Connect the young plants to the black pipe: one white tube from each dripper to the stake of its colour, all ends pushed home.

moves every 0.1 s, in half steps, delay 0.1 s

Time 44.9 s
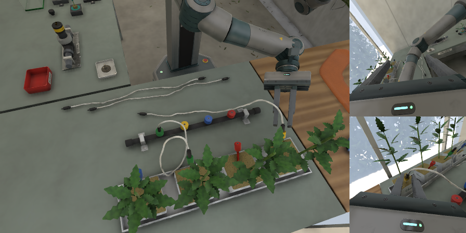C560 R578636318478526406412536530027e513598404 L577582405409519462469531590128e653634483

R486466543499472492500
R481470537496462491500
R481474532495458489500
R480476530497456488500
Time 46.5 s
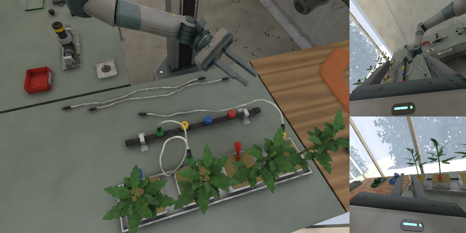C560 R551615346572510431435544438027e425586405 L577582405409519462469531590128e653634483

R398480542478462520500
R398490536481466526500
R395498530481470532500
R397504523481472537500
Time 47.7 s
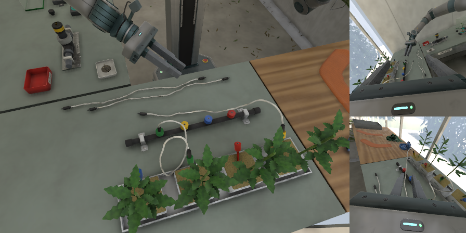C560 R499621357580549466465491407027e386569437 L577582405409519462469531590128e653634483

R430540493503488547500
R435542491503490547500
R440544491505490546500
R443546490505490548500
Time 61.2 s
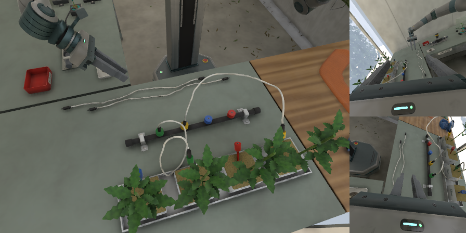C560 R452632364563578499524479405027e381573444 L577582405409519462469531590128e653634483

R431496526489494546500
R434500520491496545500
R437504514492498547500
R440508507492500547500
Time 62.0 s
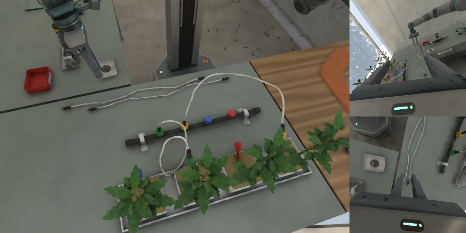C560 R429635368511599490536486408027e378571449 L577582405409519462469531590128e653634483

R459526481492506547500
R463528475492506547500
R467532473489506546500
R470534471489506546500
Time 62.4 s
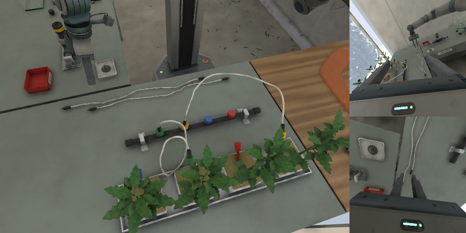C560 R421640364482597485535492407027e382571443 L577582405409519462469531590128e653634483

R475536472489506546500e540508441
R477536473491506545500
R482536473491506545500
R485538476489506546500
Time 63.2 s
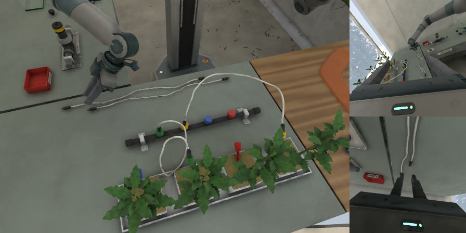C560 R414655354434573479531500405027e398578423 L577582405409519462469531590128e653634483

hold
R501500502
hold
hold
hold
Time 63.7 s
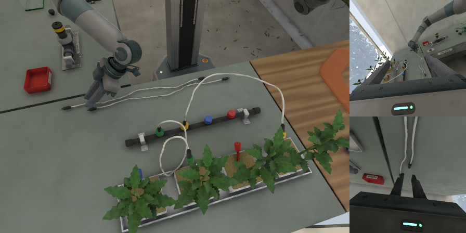C560 R414658353432571479530500405027e400580421 L577582405409519462469531590128e653634483

R503520501499502498500
R502542499500504500500
R503550501500504500500
R501542502500502500497
R501528502
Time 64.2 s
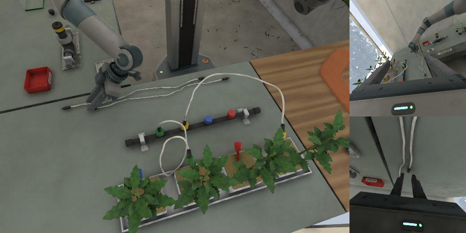C560 R414664353432571480528500404027e402583420 L577582405409519462469531590128e653634483

R501518502
hold
hold
hold
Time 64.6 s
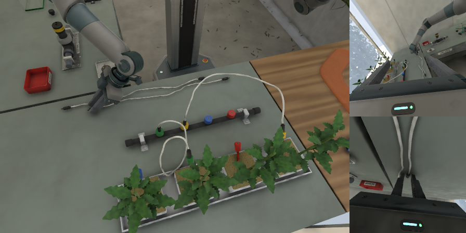C560 R414668353432571481528500404024e403585419 L577582405409519462469531590128e653634483

R502498504500500500476
hold
hold
hold
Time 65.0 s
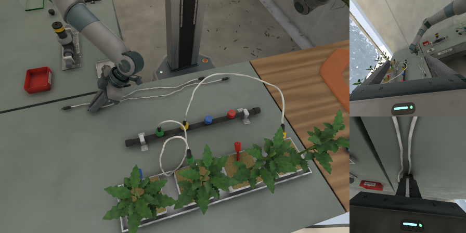C560 R414668353432571480528500404010e403585419 L577582405409519462469531590128e653634483

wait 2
R501476502499500494500
R503454501499502487500
R506438498497502473500
R508440494497502462500
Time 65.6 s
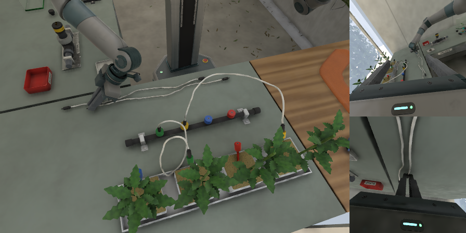C560 R414664353436574480528499404010e401583421 L577582405409519462469531590128e653634483

R511446491496504456500
R514450487495504454500
R517452484495504454500
R518450481494502455500
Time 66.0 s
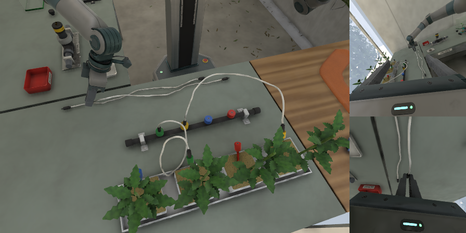C560 R416655351457588480524489403010e393577428 L577582405409519462469531590128e653634483

R521450478494502455500
R523452477494502455500
R526454474492502456500
R529456470491502454500
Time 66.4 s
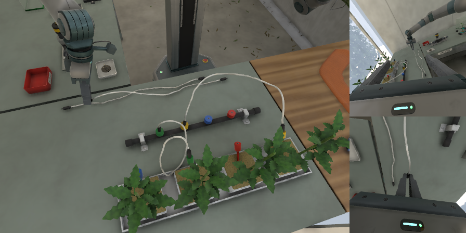C560 R420646347483596477518480404010e388574435 L577582405409519462469531590128e653634483

R530458468489502455500
R533458466489502455500
R534462463487502455500
R539462459487502455500
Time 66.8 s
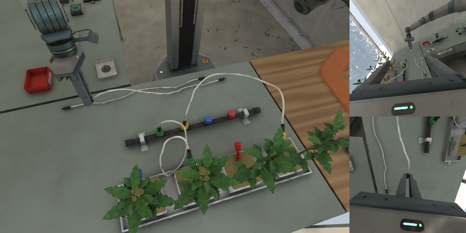C560 R425639340510595471510470405010e385573438 L577582405409519462469531590128e653634483

R543464458487502455500
R546464454485502456500
R547468451485504456500
R549470448484504457500e510508487
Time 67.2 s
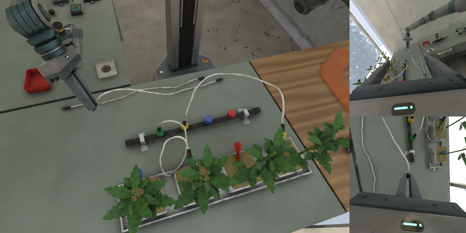C560 R433633332535586464499462408010e385574439 L577582405409519462469531590128e653634483

R553474446484506457500e514510481
R554474444484508457500
R555480441484510457500
R558482438484512457500
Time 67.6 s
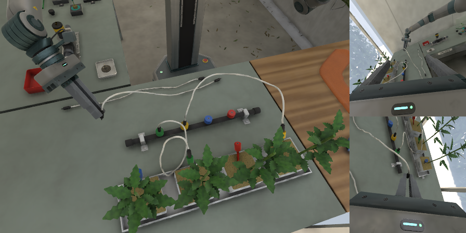C560 R442629322555570455484456412010e387576436 L577582405409519462469531590128e653634483

R560486437484514457500
R560490437484516459500
R557496436485520461500
R557500436488522462500
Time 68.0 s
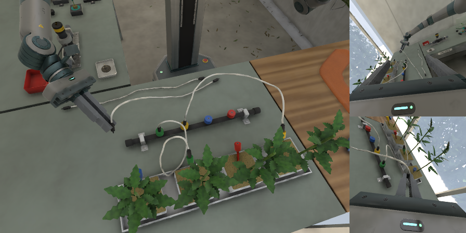C560 R452627309566549444465454418010e391582432 L577582405409519462469531590128e653634483

R556504439492526462500
R551508441495528463500
R544512446498530466500
R540516452498528470500
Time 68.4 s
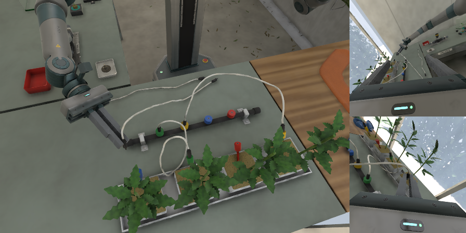C560 R462629298566531431443462428010e397592427 L577582405409519462469531590128e653634483

R536520456500520480500
R530524463
R519516474
hold
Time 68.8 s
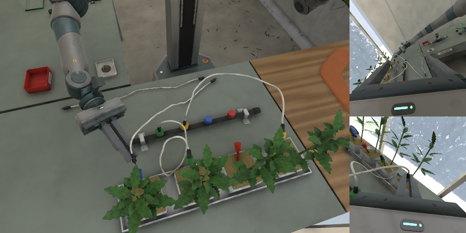C560 R468633290561524424431469435010e404600423 L577582405409519462469531590128e653634483

hold
hold
hold
hold
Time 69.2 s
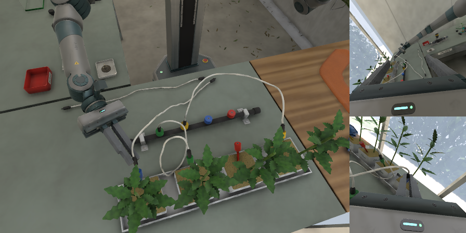C560 R468634289561524424431469435010e406601421 L577582405409519462469531590128e653634483

hold
hold
hold
hold
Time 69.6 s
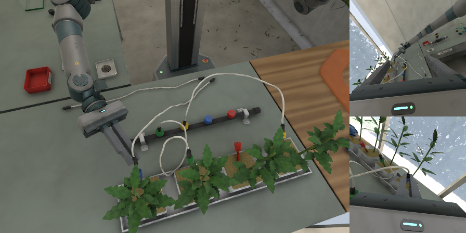C560 R469634289561524424431469435010e406601421 L577582405409519462469531590128e653634483

hold
hold
hold
R502500499
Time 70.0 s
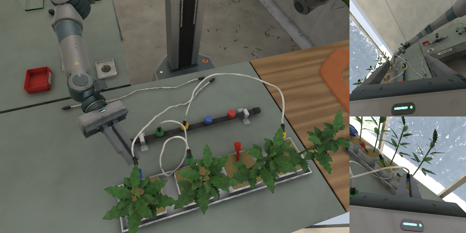C560 R468634289561524424431469435010e406601421 L577582405409519462469531590128e653634483

R503504497
R505508496
R505508496
R503508497
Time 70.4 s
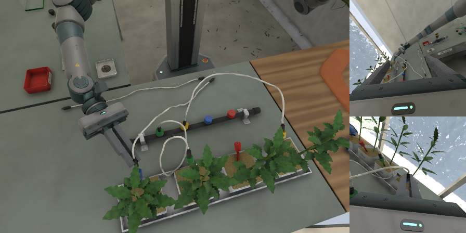C560 R469635288561524424431469435010e408602421 L577582405409519462469531590128e653634483

R502510495
R504514494501500502500
R504518494503500503500
R505514496
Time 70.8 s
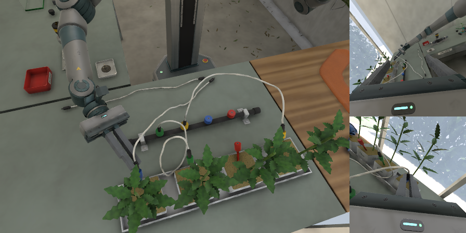C560 R469637286561524424431469435010e410604419 L577582405409519462469531590128e653634483

hold
hold
R506522493504508498500
R506530489507516495500
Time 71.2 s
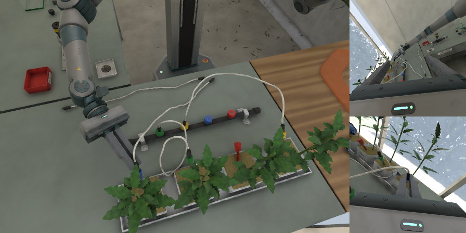C560 R469637286561524424431469435010e411604419 L577582405409519462469531590128e653634483

R507534486509524490500
R508532488512528486500
R509532490513530484500
R509530490514530483500
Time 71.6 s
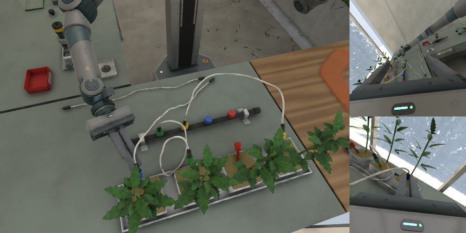C560 R469638286551521417420477445010e411607420 L577582406409519462469531590128e653634483

R507530491512520488500
R507530491
hold
R507530491507502501500
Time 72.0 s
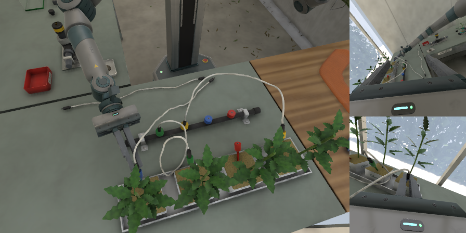C560 R470638285543520412413484453010e409606421 L577582405409519462469531590128e653634483

hold
hold
R509530490507500501500
R509528490
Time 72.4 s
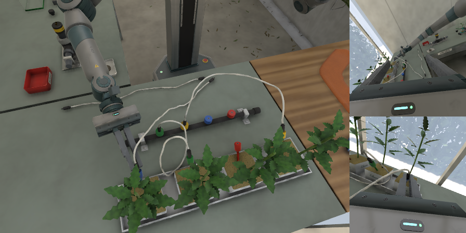C560 R470638285543520412413484454010e409606421 L577582406409519462469531590128e653634483

R506518493504500500500
R503508497503500501500
R503498501500500500500
R502490504
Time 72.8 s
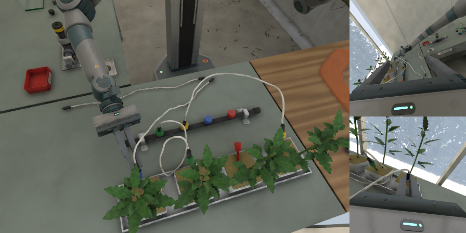C560 R470638285543519412413485454010e409606421 L577582405409519462469531590128e653634483

R502490504498500501500
hold
hold
hold
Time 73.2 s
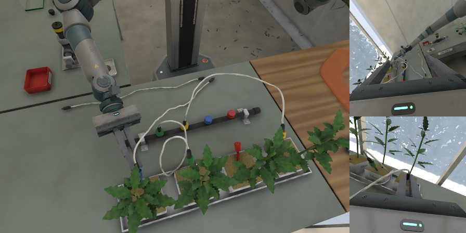C560 R470638285543519412413484454010e408605422 L577582404409519462469531590128e653634483

hold
R501492502499498498517
R502494506500500500500
R496486526500500500500
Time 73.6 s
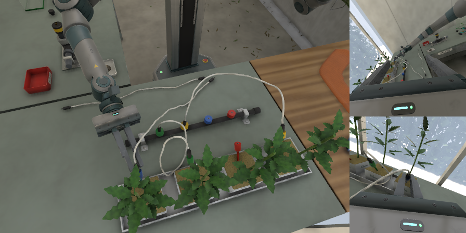C560 R469638285543519412413485454027e408605422 L577582405409519462469531590128e653634483

R491480550502500499500
R490468576506502489500
R496462596512504477500e434464553
R506464611519506468500e435466556
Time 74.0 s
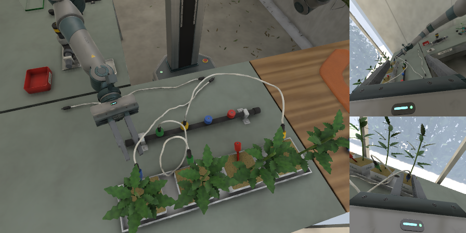C560 R468634294543520412412489455027e401600426 L577582405409519462469531590128e653634483

R517466615522508464500
R524472616526508465500
R532476615529510466500
R537480615531510467500
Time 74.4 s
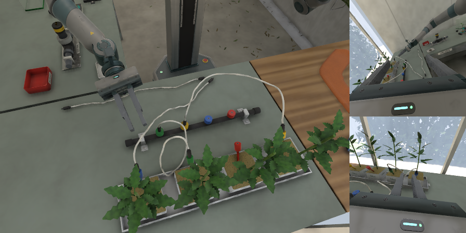C560 R470628315543523412410514460027e389593436 L577582405409519462469531590128e653634483

R543486614534510468500
R549488614535508470500
R553492612536508471500
R558496610536508473500
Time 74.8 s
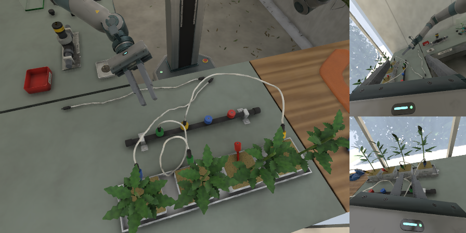C560 R478626335542533415413539471027e384587442 L577582405409519462469531590128e653634483

R564500607539508474500
R569504605540508476500
R573508603541506478500
R575512598542506482500
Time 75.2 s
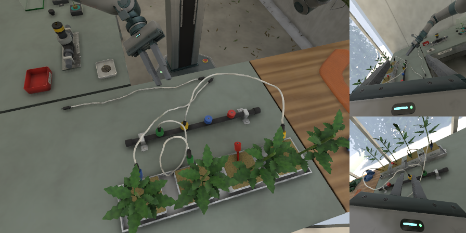C560 R489626354544545422419557488027e383585443 L577582405409519462469531590128e653634483

R577518593544506485500
R579524588545506487500
R581528581545504489500
R577530573545504494500
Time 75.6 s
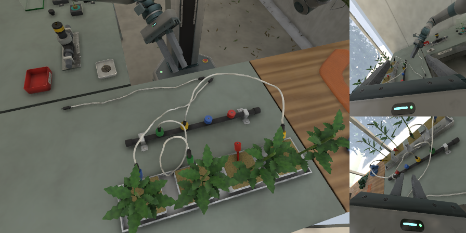C560 R503630370546560435425566508027e388588436 L577582405409519462469531590128e653634483

R576532565545506498500
R573536558546506502500
R569538549545508504500e584518427
R561538541544508507500e586514432
